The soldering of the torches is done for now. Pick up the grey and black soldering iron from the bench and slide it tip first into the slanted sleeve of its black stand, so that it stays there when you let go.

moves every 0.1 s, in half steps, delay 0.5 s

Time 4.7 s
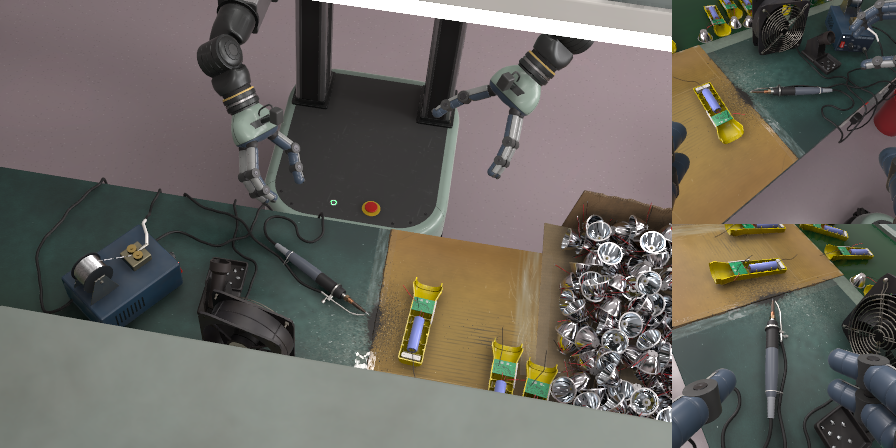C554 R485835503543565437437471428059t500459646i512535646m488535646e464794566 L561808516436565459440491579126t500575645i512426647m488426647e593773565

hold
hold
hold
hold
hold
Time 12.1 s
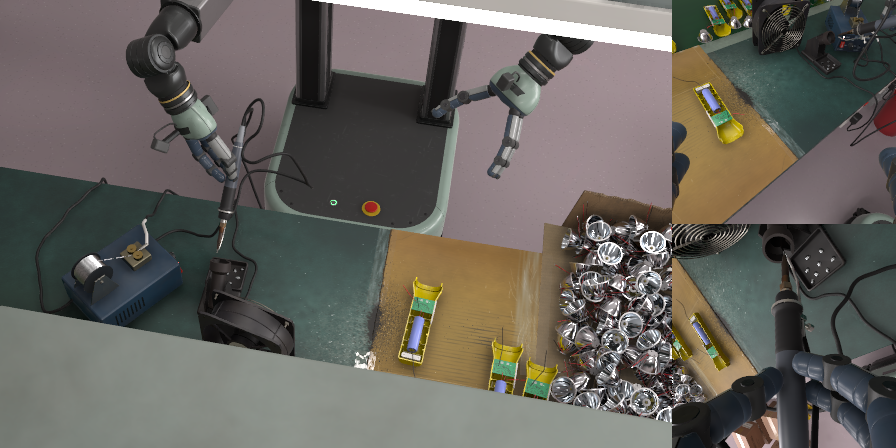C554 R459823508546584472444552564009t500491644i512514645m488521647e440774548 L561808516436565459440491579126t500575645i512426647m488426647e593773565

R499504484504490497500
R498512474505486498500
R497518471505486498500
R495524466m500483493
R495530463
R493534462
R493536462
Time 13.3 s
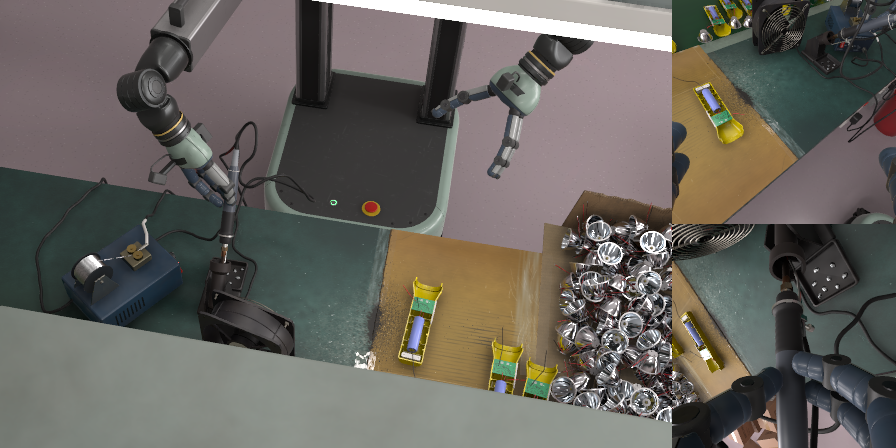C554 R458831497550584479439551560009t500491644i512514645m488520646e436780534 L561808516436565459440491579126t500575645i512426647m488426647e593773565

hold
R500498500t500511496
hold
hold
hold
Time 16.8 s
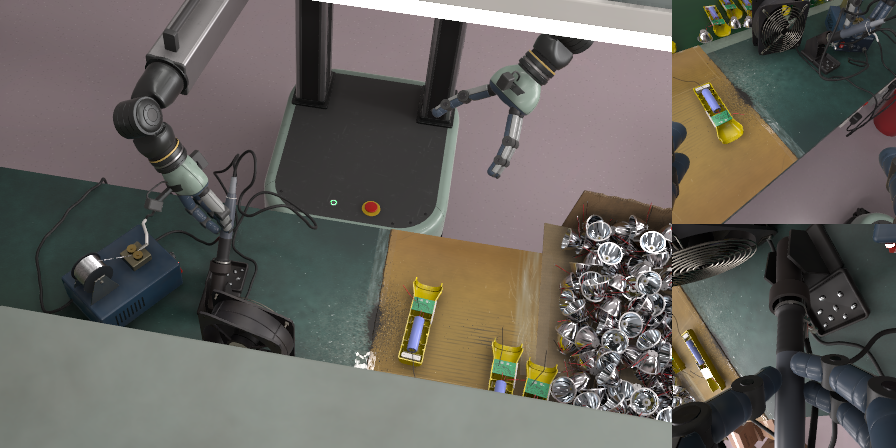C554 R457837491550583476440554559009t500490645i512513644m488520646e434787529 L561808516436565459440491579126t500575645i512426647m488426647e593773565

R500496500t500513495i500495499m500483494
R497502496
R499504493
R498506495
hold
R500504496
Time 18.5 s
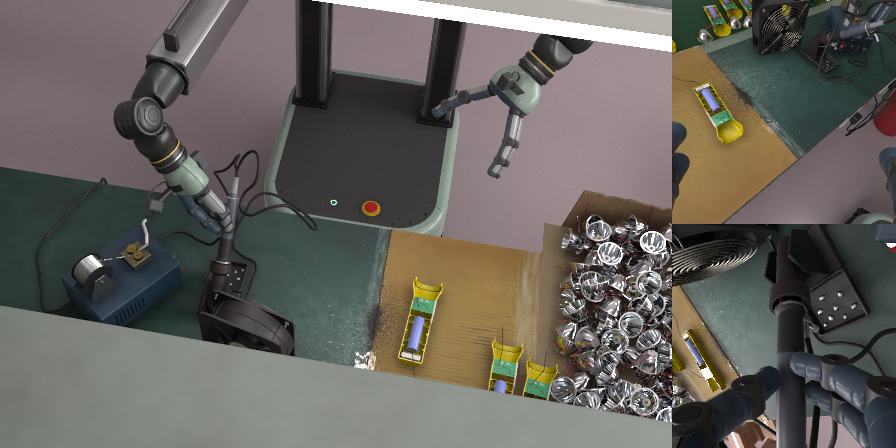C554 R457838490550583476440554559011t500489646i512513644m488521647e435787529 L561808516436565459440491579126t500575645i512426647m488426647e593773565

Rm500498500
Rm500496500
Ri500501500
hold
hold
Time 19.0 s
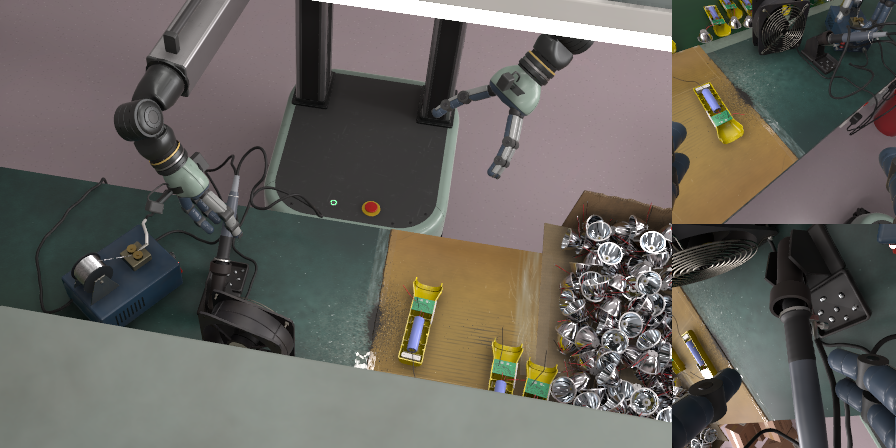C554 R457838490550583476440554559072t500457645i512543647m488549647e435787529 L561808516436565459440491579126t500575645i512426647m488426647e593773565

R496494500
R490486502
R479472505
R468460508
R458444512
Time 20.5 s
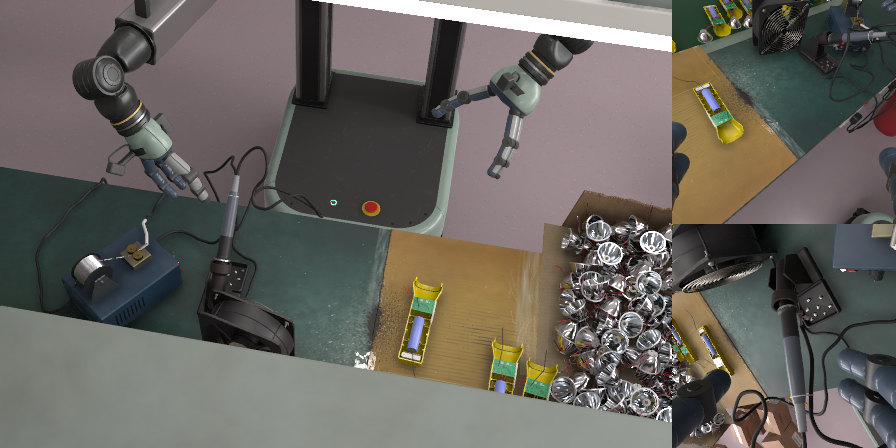C554 R442817496550583475440554559073t500454645i512544647m488545647e421769534 L561808516436565459440491579126t500575645i512426647m488426647e593773565

hold
hold
hold
R501500498
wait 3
R510508503498498504500t500505500i500495500m500494500
R520518504496498507500m500490500
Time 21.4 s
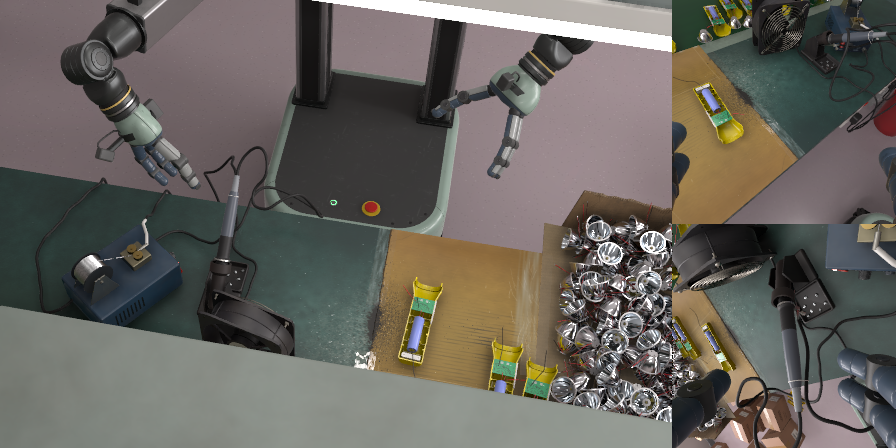C554 R440814498550583476440554559073t500454645i512544647m488545647e420767535 L561808516436565459440491579126t500575645i512426647m488426647e593773565

R537536506493494514500t500505500i500495500m500495500
R547548505491494520500t500505500i500495500m500495500
R555562502489492526500t500505500i500495500m500497500
R557568499487490529500t500502500i500498500m500498500
R552572496489490526500t500507499i500494499m500493499
R545568492489492521500t500504500i500497500m500497500
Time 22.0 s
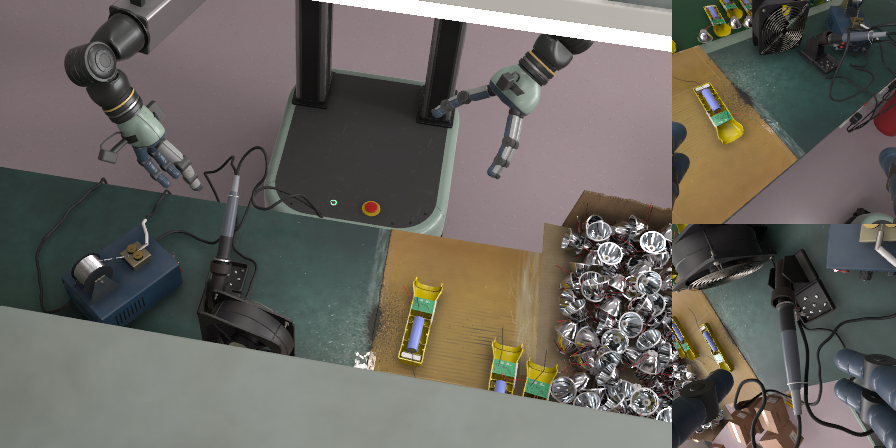C554 R442816498549584475438553558065t500458645i512541647m488539647e424769536 L561808516436565459440491579126t500575645i512426647m488426647e593773565

R535562489493496512500t500509499i500493499m500493499
R526552489t500498500i500501500m500502500
R516538491
R511524492t500495501
R507512495
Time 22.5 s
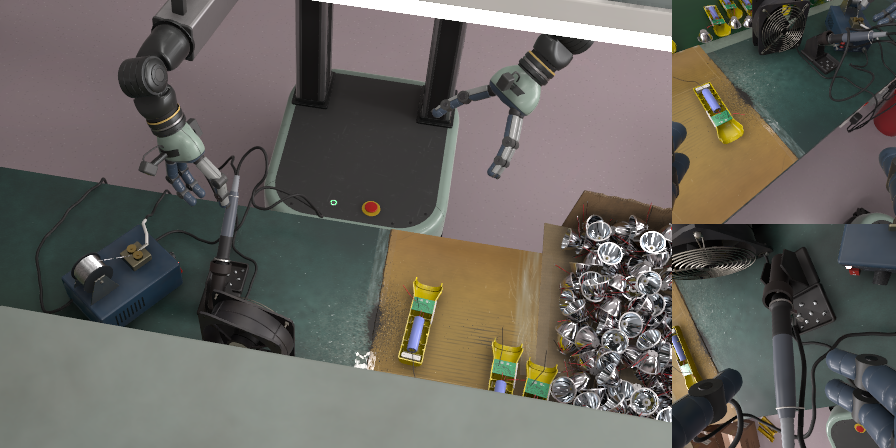C554 R453831497534589470425545549053t500465645i512535646m488534646e442779539 L561808516436565459440491579126t500575645i512426647m488426647e593773565

hold
R500500500
hold
hold
hold
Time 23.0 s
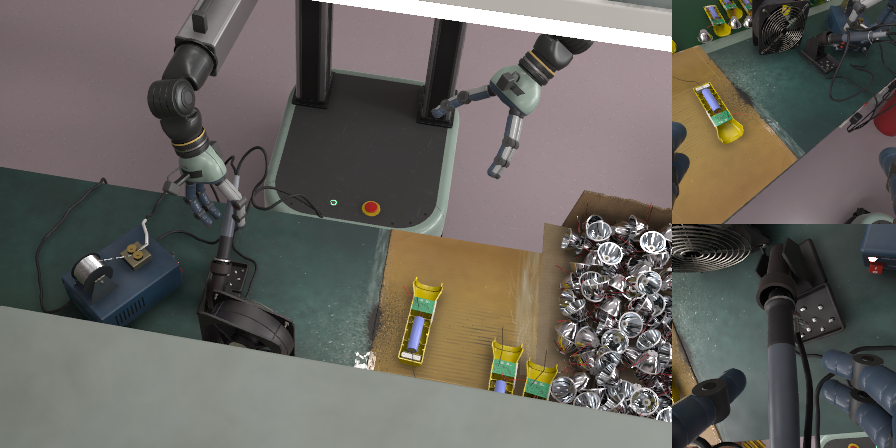C554 R458840495531590469423543547053t500464645i512534646m488534646e446786538 L561808516436565459440491579126t500575645i512426647m488426647e593773565

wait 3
R499496502t500505500i500496500m500495500
R497496501501500498500
Rt500505499i500496500
Rt500505500i500496500m500495500
Rt500505500i500496500m500495500
Rt500505500i500496500m500495500
Rt500505500i500496500m500495500
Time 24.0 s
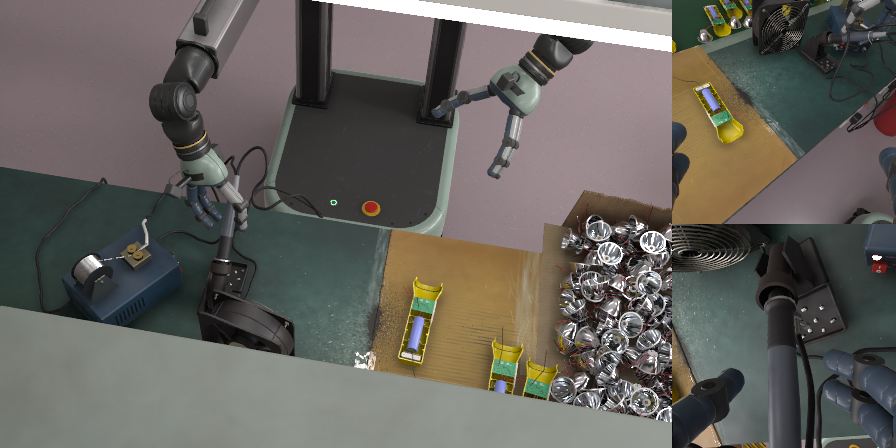C554 R458841495531590469423543547050t500466646i512533646m488533646e446786538 L561808516436565459440491579126t500575645i512426647m488426647e593773565

Rt500505500i500496500m500495500
Rt500505500i500496500m500495500
Rt500505500i500496500m500495500
Rt500505500i500496500m500495500
Rt500505500i500496500m500495500
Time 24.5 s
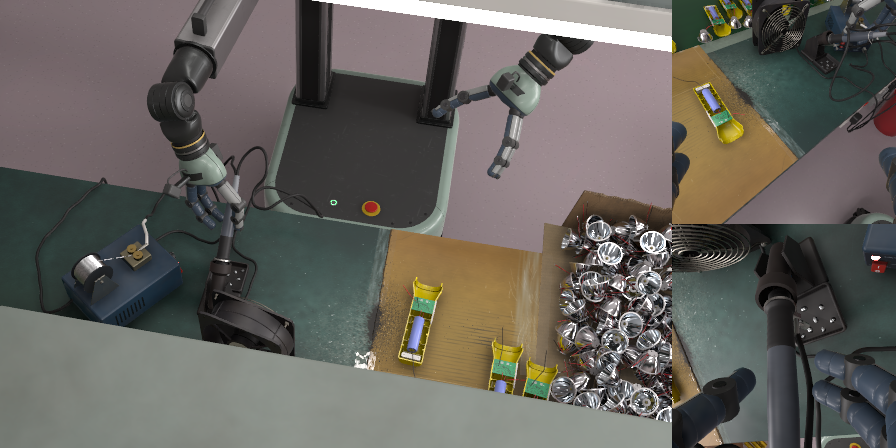C554 R458840495532590469424543548037t500473645i512528646m488526646e446786538 L561808516436565459440491579126t500575645i512426647m488426647e593773565

Rt500505500i500501500m500495500
Rt500499500m500495500
Rt500499500m500498500
Rt500506497i500495499m500496498
Rt500514495i500490498m500493497
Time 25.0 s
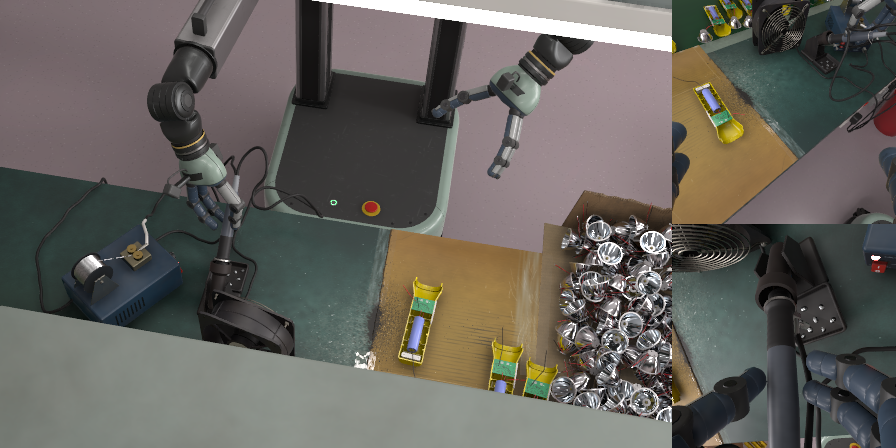C554 R458840495532590469424543548023t500480645i512522646m488519646e446786538 L561808516436565459440491579126t500575645i512426647m488426647e593773565

Rt500511497i500492499m500495498
Rt500508497i500496499m500494498
Rt500508497i500498499m500492497
Rt500509497i500498499m500490497
Rt500511496i500497499m500489496
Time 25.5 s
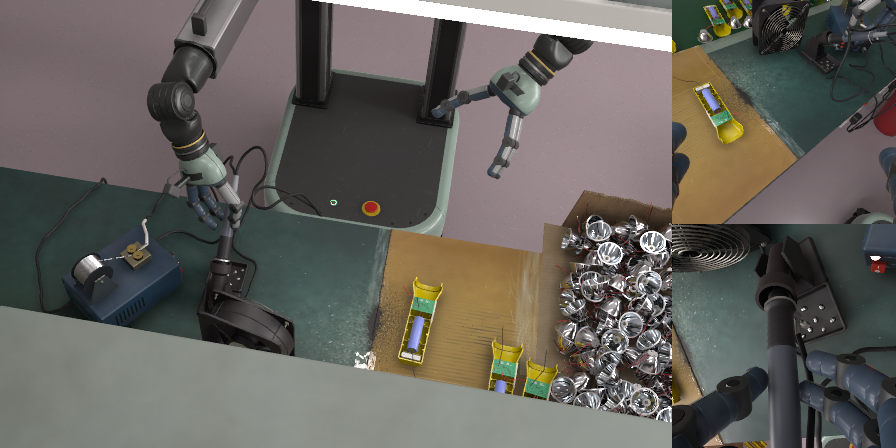C554 R458840495532590469424544548019t500482645i512521646m488516646e446786538 L561808516436565459440491579126t500575645i512426647m488426647e593773565

R498496499503504495500t500512495i500496499m500488496
R497494496505510487500t500514494i500495498m500487495
R497490494509516480500
R498486492510518476500t500514494i500495498m500485494
R496486491511518474500
R495488493510518476500
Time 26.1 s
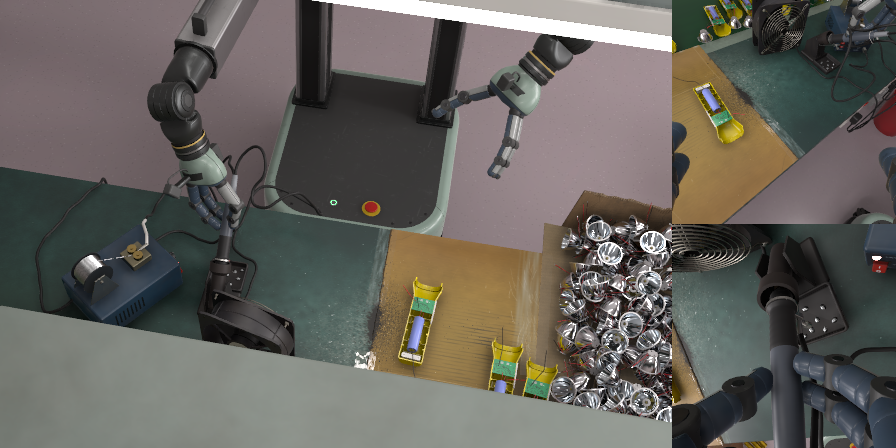C554 R458840495532590469424544548013t500485645i512514644m488516646e445786538 L561808516436565459440491579126t500575645i512426647m488426647e593773565

R494490494508514481500
R497492496505510487500
hold
hold
hold
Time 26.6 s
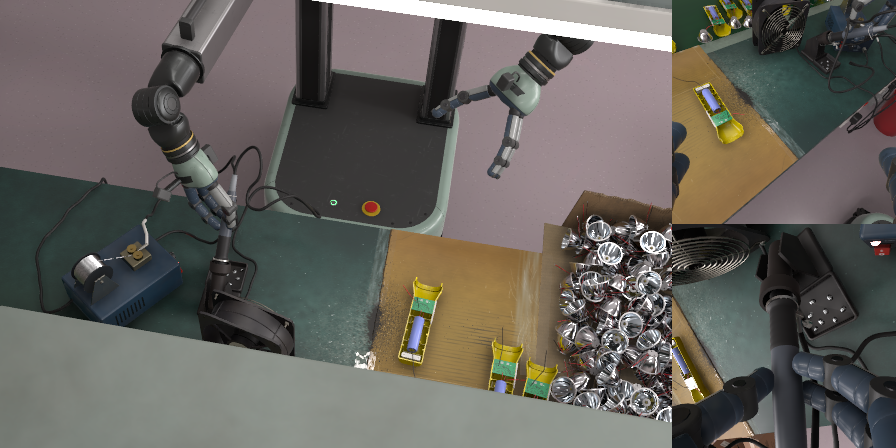C554 R457838493543585471439552560013t500486645i512514644m488517646e439786535 L561808516436565459440491579126t500575645i512426647m488426647e593773565

hold
hold
hold
hold
hold
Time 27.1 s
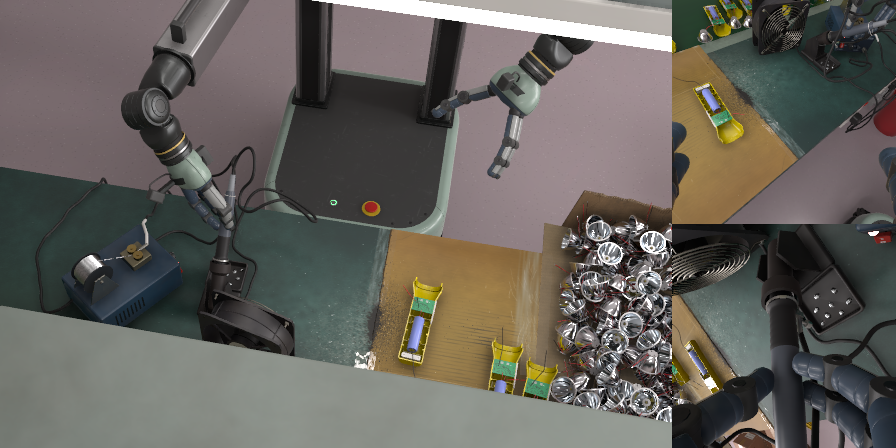C554 R457838493547583471445554564013t500486645i512514644m488517646e437787534 L561808516436565459440491579126t500575645i512426647m488426647e593773565

R499498497501500498500
hold
R498500495
R498502495
R498504495
R498504495
hold
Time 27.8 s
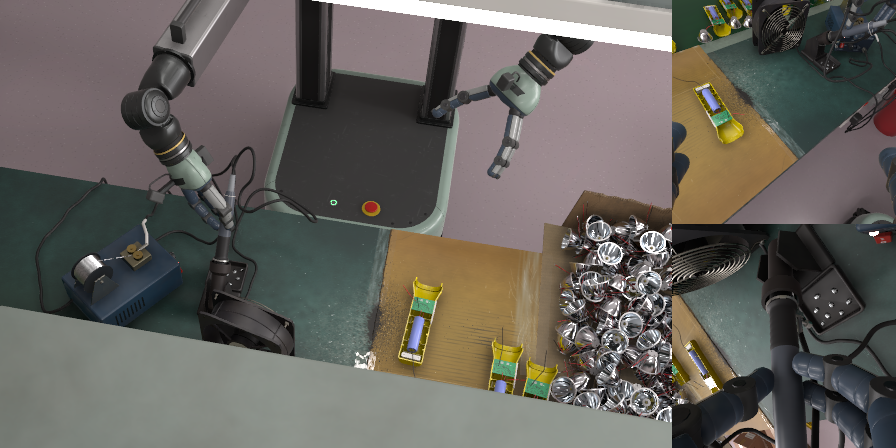C554 R457838492547583471445554564013t500486645i512514644m488517646e437787534 L561808516436565459440491579126t500575645i512426647m488426647e593773565

hold
hold
R500498500
R500500500t500510497i500495499m500488496
Rt500503499i500498500m500496499
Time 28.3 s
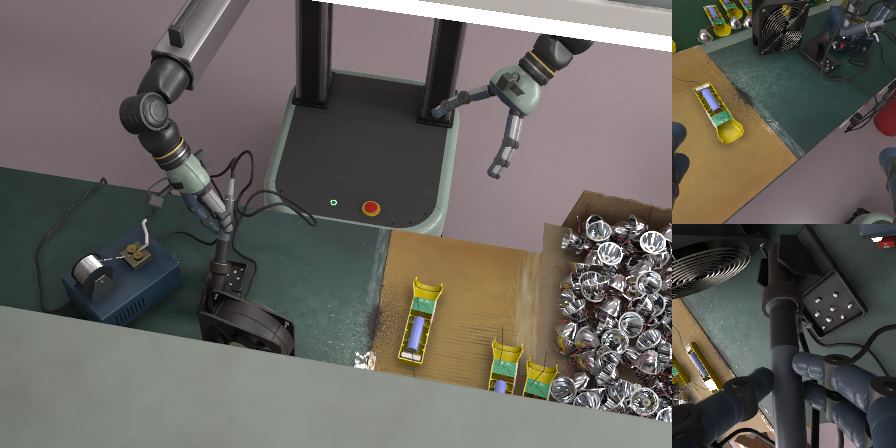C554 R457839491547583471445554564013t500486645i512514644m488517646e436788532 L561808516436565459440491579126t500575645i512426647m488426647e593773565

Rt500499500i500501500m500501500
Rt500497500i500504500m500503500
Rt500495500i500506500m500505500
Rt500482500i500519501m500516499
Rt500472500i500529502m500529498
Rt500476500i500523502m500524499
Ri500515501m500518500
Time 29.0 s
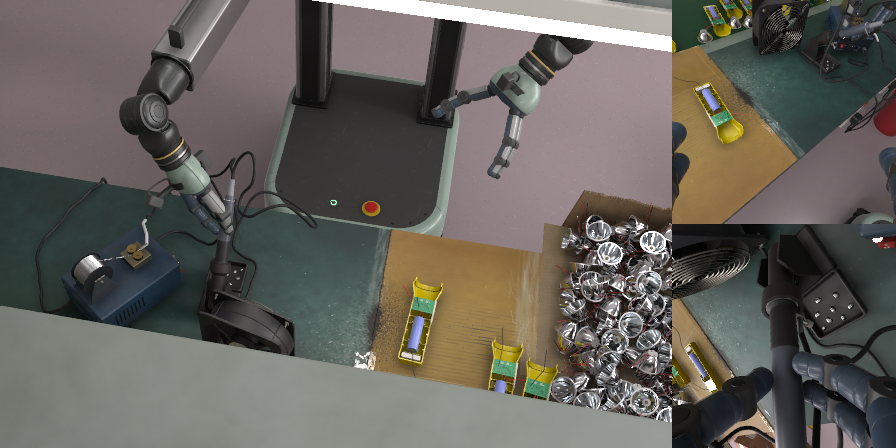C554 R457839491547583471445554564016t500484645i512515644m488519647e436788532 L561808516436565459440491579126t500575645i512426647m488426647e593773565

Rm500505500
Rm500499500
Rt500499500
hold
hold
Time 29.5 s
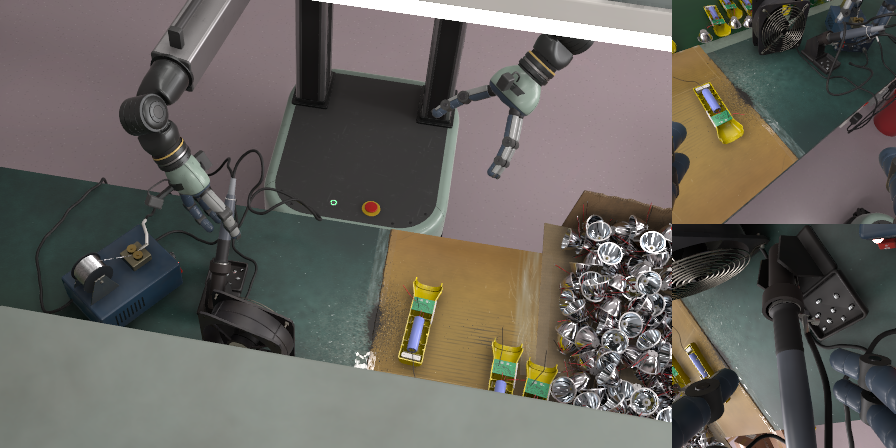C554 R457839491548583471445554564071t500456645i512542647m488546646e436788532 L561808516436565459440491579126t500575645i512426647m488426647e593773565

hold
hold
R500496500
R495490502
R486480504
R473464508
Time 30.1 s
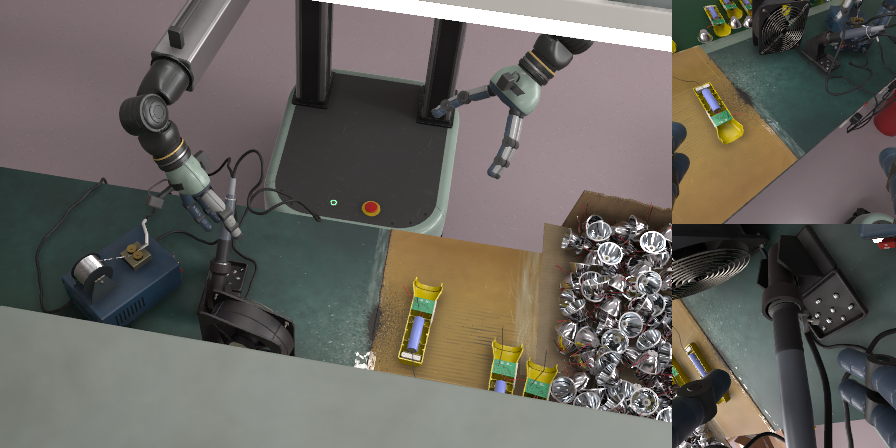C554 R457839491548583471445554564074t500454645i512545647m488546646e436788532 L561808516436565459440491579126t500575645i512426647m488426647e593773565

R464450513
R454434519
R448424527
R445418532
R448422534
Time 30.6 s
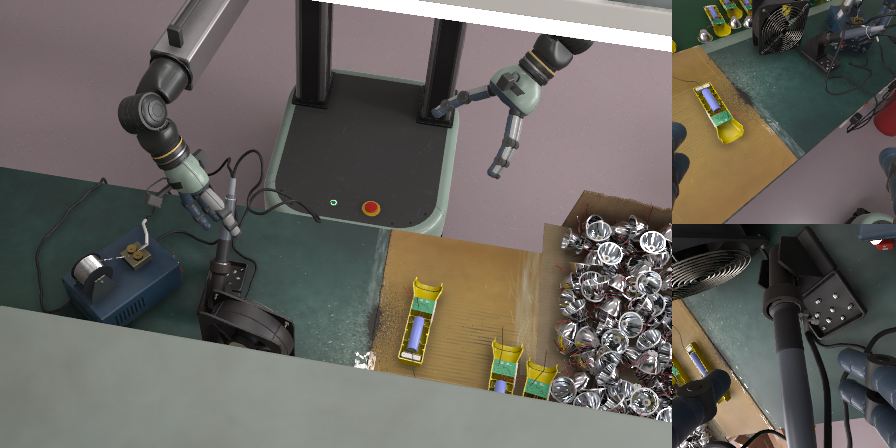C554 R455837492548583471445554564074t500454645i512545647m488545646e434786533 L561808516436565459440491579126t500575645i512426647m488426647e593773565

R460436529
R473454522
R485476512
hold
hold
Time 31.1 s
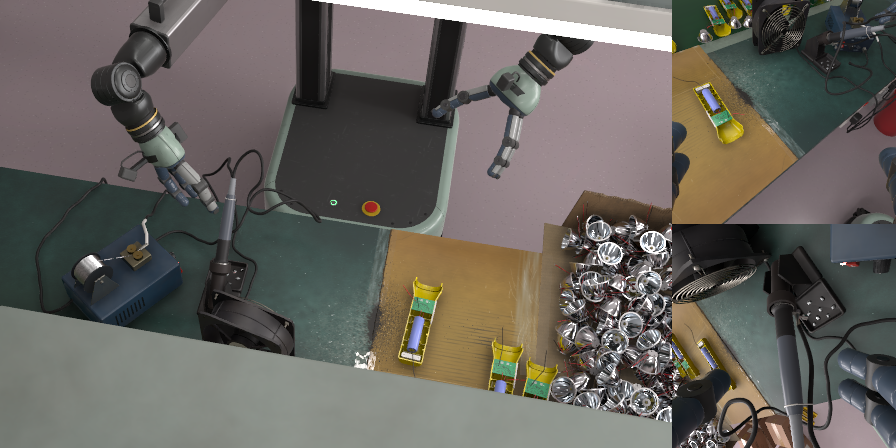C554 R445822497547583471445554564074t500454645i512545647m488545646e425773538 L561808516436565459440491579126t500575645i512426647m488426647e593773565

R500498500
hold
hold
hold
hold
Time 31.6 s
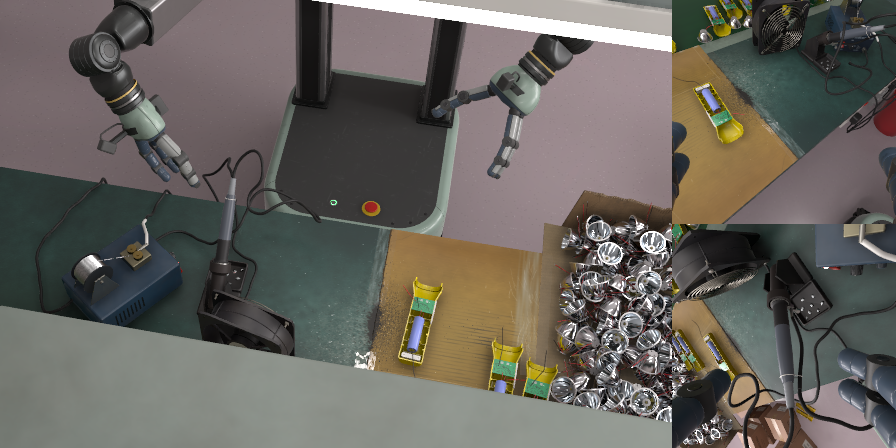C554 R440815500547583471445554564074t500454645i512545647m488545646e422768540 L561808516436565459440491579126t500575645i512426647m488426647e593773565

hold
hold
hold
hold
hold
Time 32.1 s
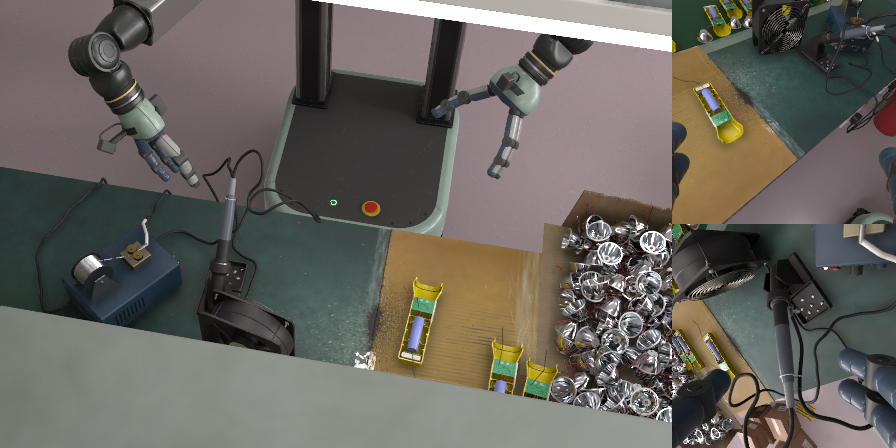C554 R440815500548583471445554564074t500454645i512545647m488545646e422768540 L561808516436565459440491579126t500575645i512426647m488426647e593773565

hold
hold
hold
hold
hold
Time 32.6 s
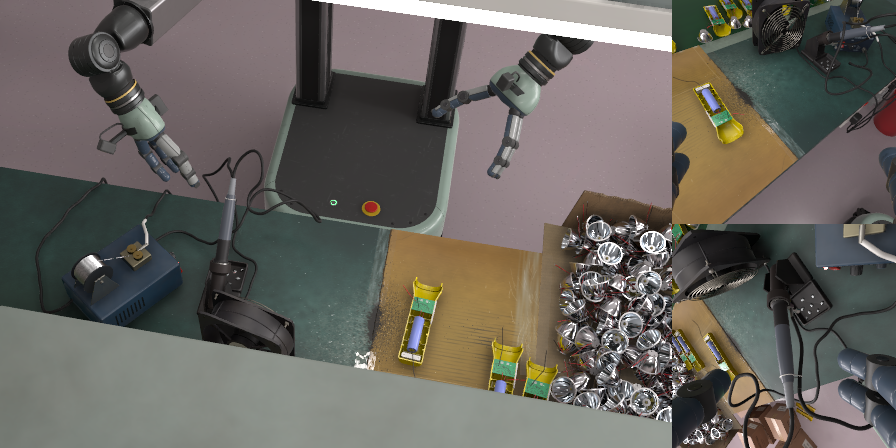C554 R440815500548583471445554564074t500454645i512545647m488545646e422768540 L561808516436565459440491579126t500575645i512426647m488426647e593773565

done
